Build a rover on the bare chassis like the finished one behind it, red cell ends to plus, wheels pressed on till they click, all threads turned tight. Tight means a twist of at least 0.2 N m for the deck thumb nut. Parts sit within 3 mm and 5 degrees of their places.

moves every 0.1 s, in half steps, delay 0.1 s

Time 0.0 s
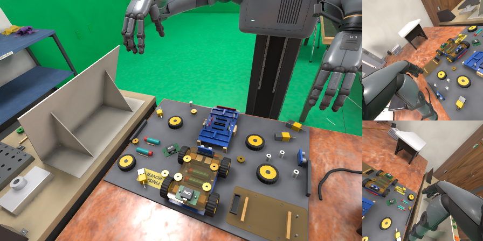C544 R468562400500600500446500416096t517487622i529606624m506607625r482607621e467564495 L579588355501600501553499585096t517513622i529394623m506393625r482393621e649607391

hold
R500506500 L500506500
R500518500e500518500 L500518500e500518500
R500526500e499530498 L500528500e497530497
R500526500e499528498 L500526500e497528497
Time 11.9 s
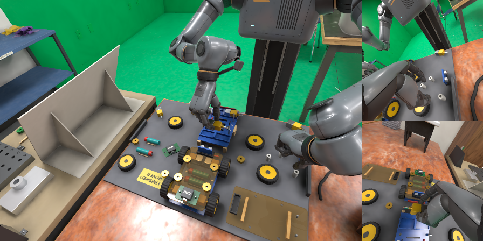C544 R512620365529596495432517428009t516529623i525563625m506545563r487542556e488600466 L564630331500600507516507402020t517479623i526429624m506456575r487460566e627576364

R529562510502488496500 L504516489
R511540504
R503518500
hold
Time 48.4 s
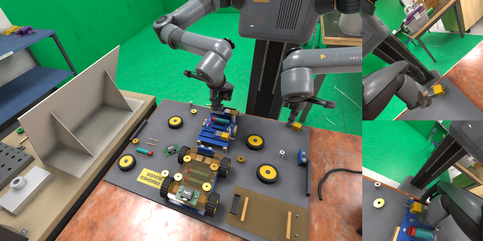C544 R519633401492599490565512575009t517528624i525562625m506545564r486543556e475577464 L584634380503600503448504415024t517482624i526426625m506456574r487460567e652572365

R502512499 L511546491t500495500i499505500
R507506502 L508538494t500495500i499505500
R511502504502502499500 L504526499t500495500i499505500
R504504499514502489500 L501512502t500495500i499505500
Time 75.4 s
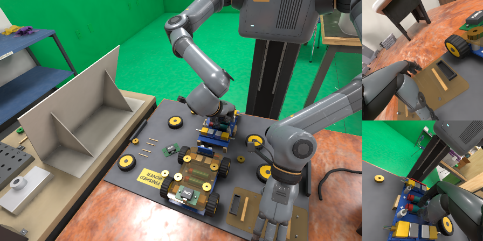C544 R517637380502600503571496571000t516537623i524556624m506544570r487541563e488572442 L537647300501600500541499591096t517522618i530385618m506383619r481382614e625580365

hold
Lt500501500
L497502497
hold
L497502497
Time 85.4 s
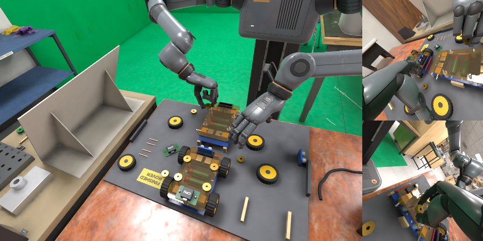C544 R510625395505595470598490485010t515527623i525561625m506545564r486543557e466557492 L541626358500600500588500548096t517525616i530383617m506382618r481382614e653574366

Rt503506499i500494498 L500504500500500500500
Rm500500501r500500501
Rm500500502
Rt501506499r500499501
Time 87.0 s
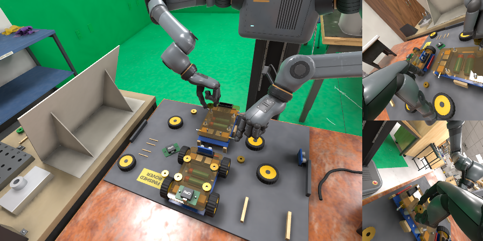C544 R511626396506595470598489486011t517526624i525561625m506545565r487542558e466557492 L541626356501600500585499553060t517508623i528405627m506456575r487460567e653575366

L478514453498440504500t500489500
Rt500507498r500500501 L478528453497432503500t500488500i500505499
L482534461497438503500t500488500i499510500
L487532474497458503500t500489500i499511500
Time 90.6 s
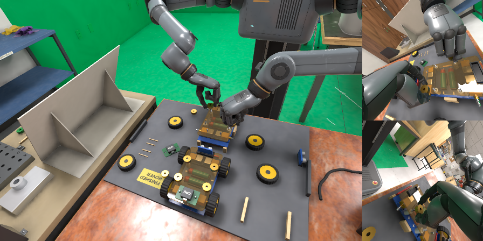C544 R511626396506595470598489485011t516526623i525561625m506545565r487542559e466557492 L526625369497600500599503511009t515474623i525441625m506456564r487458557e642571363

L499512508
hold
hold
hold
Re501512502
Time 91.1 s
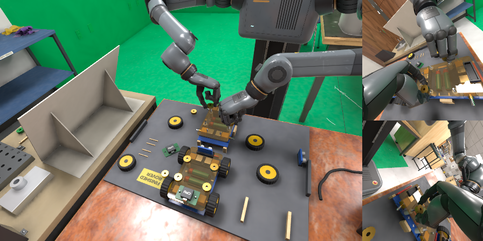C544 R511626396506595470598489485011t516526623i525561625m506545565r487542559e466557492 L526627370497600501600503508009t515474623i525441625m506456564r486458557e641572363

Re502530509
Re504548512
Re508564514
R500498500e511566514 Lt505486497m500499499
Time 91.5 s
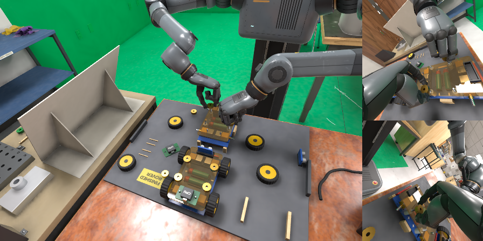C544 R511626396506595471598489486011t516526623i525561625m506545565r487542559e466563494 L526627370497600501600503508009t515474623i525441625m506456564r486458557e641572363

Re514568512
Re519570511
Re523574507
R499500498e529576505
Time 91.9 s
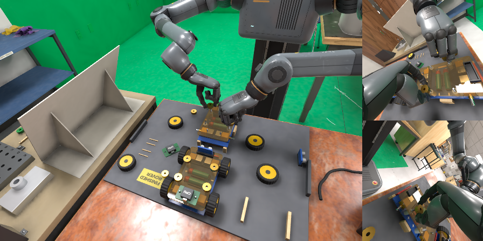C544 R511626396506595471598489486011t516526623i525561625m506545565r487542559e469578496 L526627370497600501600503508010t517475623i525441625m506455563r486458557e641572363

Re534574501
R500500500498502501500e524548501
R500500500
R500498500
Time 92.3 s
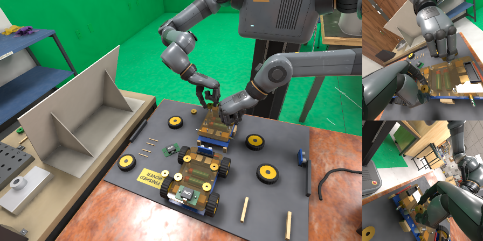C544 R511626396506595470598489486011t516526623i525561625m506545565r487542559e475592497 L526627370497600501600503508010t517475623i525441625m506455563r486458557e641572363

hold
hold
R506502501502498499500 L496502501
R508504501 L493504501498500501500
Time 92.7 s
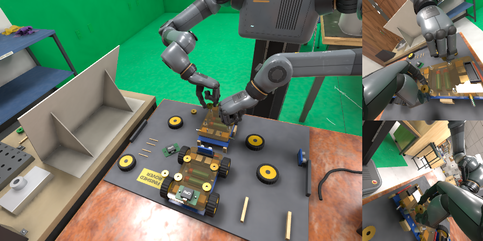C544 R511626396506595470598490485011t516526623i525561625m506545565r487542559e475592497 L526627370497600501600503508010t517475623i525441625m506455563r486458557e641572363

R506508501501498502500 L496506501
R503510500 L498508501
R501510502500500500500 L500510500
R501512502 L500512500
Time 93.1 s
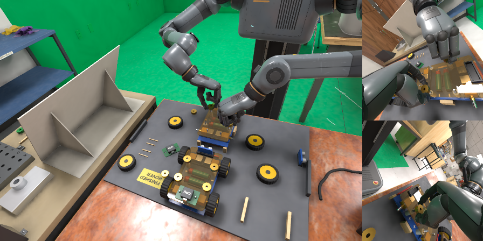C544 R512628396506596471599490487011t516526623i525561625m506545565r487542559e475593496 L525628370497600501600503508010t517475623i525441625m506455563r486458557e640573363

R500512500 L501512502
R500510500 L501510502
hold
hold
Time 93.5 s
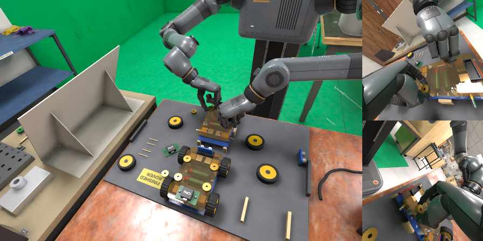C544 R512630396506596471599490486011t516526623i525561625m506545565r487542559e476593497 L525631371497600501600503508010t517475623i525441625m506455563r486458557e640574363

R500500500t502505499i500496499 Lt502489498i499510497
Rt501502500i500499500 Lt501496499i500504499
R500498500t500499500i500501500 L500498500t500501500i500499500
R500500503t500499500i500501500 L499500496t500502500
R497500515t500498500i500502500 L499500483t500502500i500498500
R491502528502500499500 L503500469t500502500i500498500
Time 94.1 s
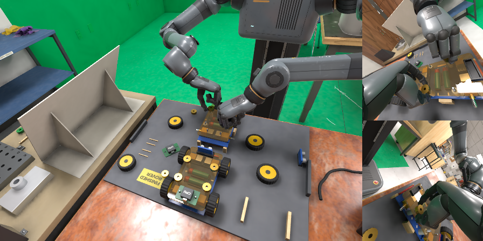C544 R512630396506596471599490486013t516524623i525562625m506545565r487542559e476593497 L525631370497600501600503508013t517477624i525439625m506455563r486458557e640574363

R478500520i500502500 L519500472t500503500i500497500
R467500503t500501500i500504500m500499504r500499504 L531500488t500501500i500495500m500501503r500501503
R483500488t500502500m500499507r500499505 L521500507t500498500m500501507r500501505
R505500478m500500506r500499505 L502500522t500496500i500497499m500501507r500501505e497498500
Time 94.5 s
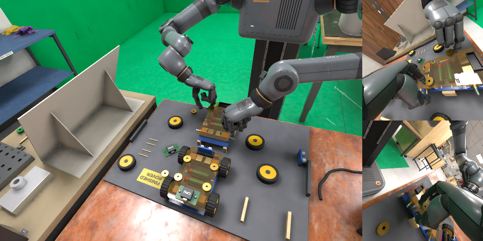C544 R508630400507596472598489486016t516524623i525568625m506544567r487541561e476592500 L529630366497600501600503508018t516479624i525433626m506456565r487458558e644573364

R510500471 L495500529r500501504
R502498468m500500501 L501502533i500503499
R492498468i499495499 L514502530i499506499
R493500472498500501500i499493498 L514502527i499508499
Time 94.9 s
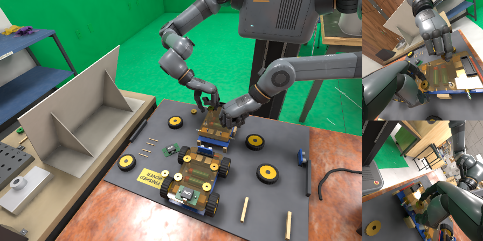C544 R509630394507596472598489487017t516525623i526573626m506544572r487541564e476593496 L529630371496600501600504508017t517475624i526427626m506456571r487459563e644573364

R526500487i499492498 L481502521500500497500i499509498
R554498500i499493498 L449502513i499509498
R537500514i500498500m500500501r500500501 L459500497i500503499m500500501r500500501
R503500520i500501501m500500502 L491500482i500499501m500500503r500500502
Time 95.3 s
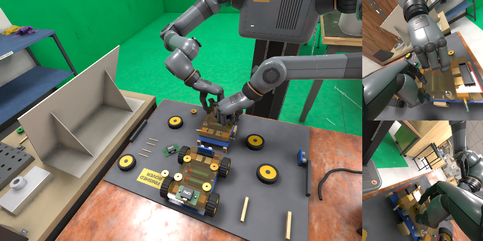C544 R515630392507596472599489487013t516525623i525565624m506544572r487541564e477594492 L523631375498600501600502508013t517475624i525436624m506456571r487459563e639575364

R493500526t502501500i500502501 L503498472i500497501
R498500530t504502500m500500501r500500501 L499498467t497497500
R505502529t505505500i500501500 L488500469t497495499
R506502526t506507500 L486500476t498492499
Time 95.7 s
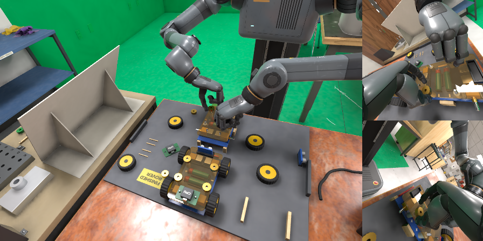C544 R514630397506596471599490487019t514520624i525566625m506544574r487541566e476594497 L523631369498600501600502508019t517480624i525433625m506456573r487459565e638574363

R477500513t505509499 L519498482t499491498
R449500500t503508499 L552498489t501492499
R464498488t500502500 L542500505t501498500
R499500480t498498500 L511500520t501502500m500500501r500500501
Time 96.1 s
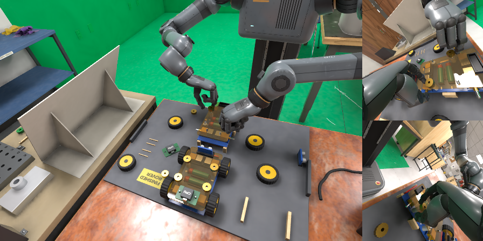C544 R508630400507596471599489487012t519528623i525568625m506544574r487541566e476592500 L529631366498600501600502508011t516472623i525432625m506456574r487459565e642573363

R506500472 L497500528
R501500469 L501502533i500504499
R492500471i499495499 L512502531i499507499e508498501
R496498475i499492499 L514502527t500501501i499509499
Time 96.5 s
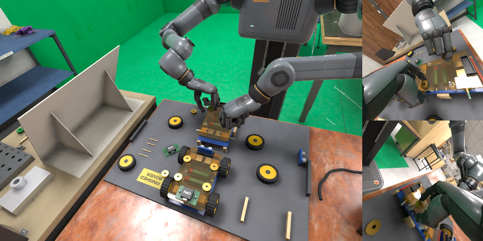C544 R509631394507596472599489487016t517526623i526573626m506544574r487541566e476593495 L529630371497600501600503508016t517474623i526427626m506456574r487459566e644574364

R526498487i499491499 L481502521i499510499
R554500500i499492499 L449502513i499510498
R536502512i500499499 L459500497i500503499
R503500520i500502500m500500501 L491498482i500498500
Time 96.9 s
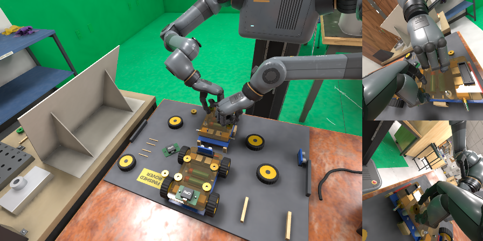C544 R515631392507596472599489487013t516525623i525564625m506544574r487541566e477595492 L523631375498600501600502508013t517476624i525437624m506456574r487459566e639575364

R493500526i500503500 L503498472t500498499i501496501
R498500530i500502501 L499500467t498497499
R507500531t504505500 L489500470t497494498
R507500528t505507500 L486498476t497492498
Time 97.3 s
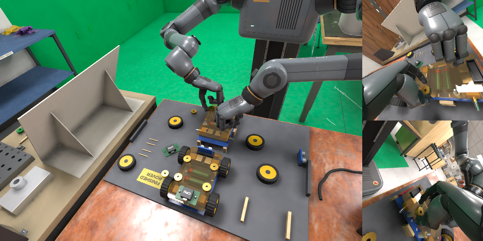C544 R514630397506596471599490487019t514520624i525567625m506544575r487541566e476594497 L523631369498600501600502508019t518480624i525433625m506456574r487459566e638574363

R477502516t505509500 L518498481t499491499
R449500500t503509499 L552498489t500492499
R463498486t500503500r500500501 L544500503t501498500
R498500478t498499500 L509500518t501502501r500500501
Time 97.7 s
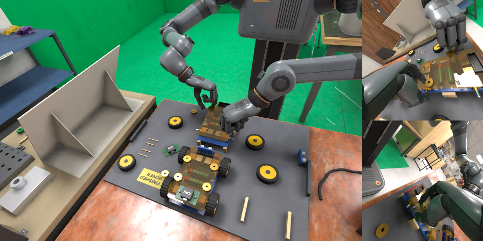C544 R508630400507596471599489487011t519528624i525568625m506544575r487541566e476593500 L529631366498600501600502508011t516472623i525432625m506456574r487459566e642573363

R506500472t498497500 L497500528
R501500469i500497499 L500502536
R492500471i500494499 L512502531i499507499
R496498475i499492498 L514502527i499509498
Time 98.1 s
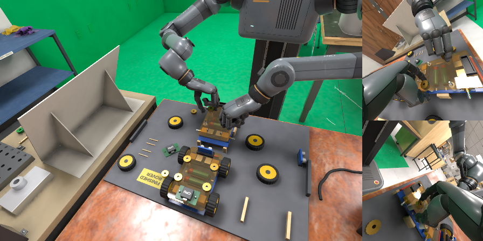C544 R509631394507596472599489487016t517526624i526573626m506544575r487541567e476594495 L529631371497600501600503508016t517474624i526427626m506456574r487459567e644574364

R526498487i499491498 L481502521i499510498e476500496
R552500501i499492498 L449502513i499510498e447506494
R537502514i500498500 L459500497i500503499
R503500520i500502501 L491498482i500498501
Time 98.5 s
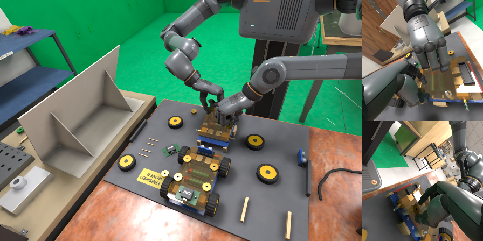C544 R515631392506596472599489487013t516525624i525564624m506544575r487541567e477595492 L523631375498600501600502508012t517475624i525437624m506456574r487459567e639575364

R493500526i500503501 L503498472i500496501
R498500530t503502500 L499498467
R507500531t505505499i500502500 L488498469t497495498
R506502526t505507499i500501500 L486498476t497493498
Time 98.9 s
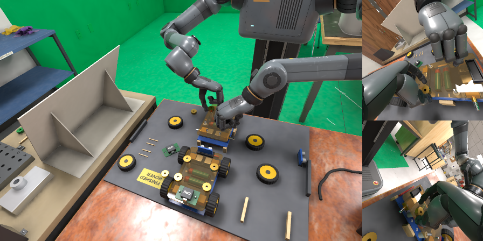C544 R514630397506596471599490487019t514520624i525566625m506544575r487541567e477594497 L523631369498600501600502508018t518480625i525433625m506456574r487459567e638574363

R476502514t505509499 L519498482t498492498
R449500500t503508499 L552498489t500492499
R466498486t500502500 L541500503t501498500
R498498478t498498500 L509500518t501501501
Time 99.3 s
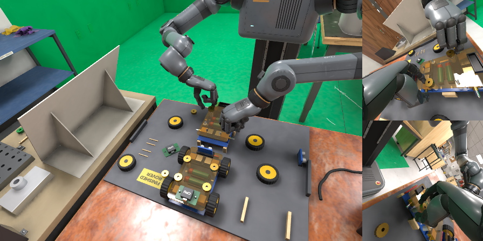C544 R508631400507596471599489487012t519528623i525568625m506544575r487541567e476593500 L529631366498600500600502508011t515472623i525432625m506456574r487459567e642572363

R506500472 L497502528t501503501
R502500470 L499502534
Ri499494499 L503502523i500506499
Ri499492499 Li499508499
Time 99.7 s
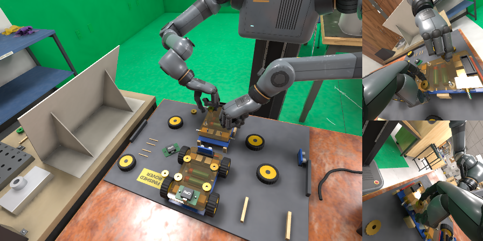C544 R509631395507596472599489487016t517526623i526573626m506544575r487541567e476594495 L528631371497600501600503508016t516474624i526427626m506456574r487459567e644574364

R499500498i499492498 Li499509498
Ri499491498 Li499510498
Ri499491498 Li499511498
Ri499490498 Li499511498
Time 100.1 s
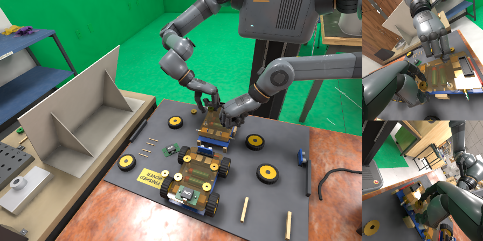C544 R510631394507596472599489487016t517526623i526571625m506544575r487541567e476594495 L528631371497600501600503508016t516475624i526428626m506456574r487459567e644574364

R492498491 L511502507i499512497
R488498482i499489498 L515502516i499512497
R514500486 L490502516i499513497
R551500500i499489498 L453502512i499511497
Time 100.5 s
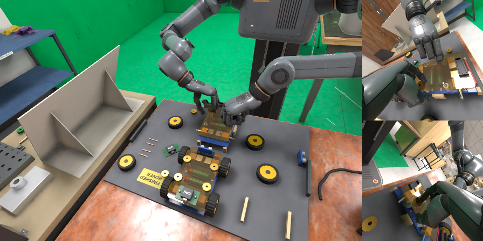C544 R509631392507596471599489487014t517526623i525568625m506544575r487541567e476594493 L530631374497600501600503508013t516475624i525434624m506456574r487459567e645574364

R543500512i500495499 L454500501
R508500519i501504501 L485500484i500495502
R494500525i500507501e494490525 L502498473i501492502
R498500527t503503500i501507501 L502498468t498497499i501492502
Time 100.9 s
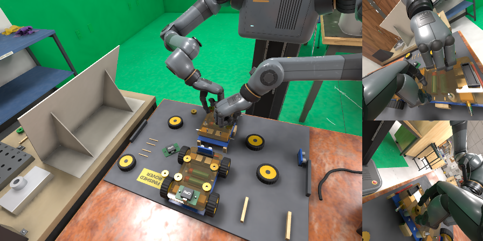C544 R514631394506596471599489487014t514522624i525562624m506544575r487541567e477595494 L523631373498600501600502508014t519478624i525439624m506456574r487459567e638576364

R505502529t504505500 L492500468t497495499
R510502528t505507500 L483500473t497492499
R484500518t505509499 L509498480t498491498e513486497
R448500503t503510499 L550498486t500491498
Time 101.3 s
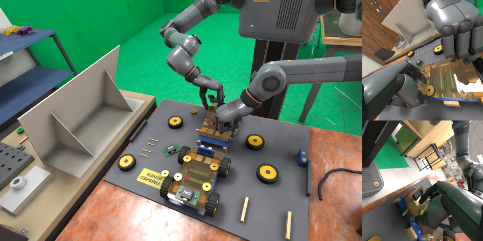C544 R515631400506596471599489487017t517522624i525567625m506544575r487541567e476593500 L522631367498600501600502508017t515478624i525433625m506456574r487459567e637575363

R457500488t500504499 L547498498t501496499
R494498479t498499500 L515500516t501501500
R507500474t498497500 L497502528t501503501
R502500470i500498500 L499502534
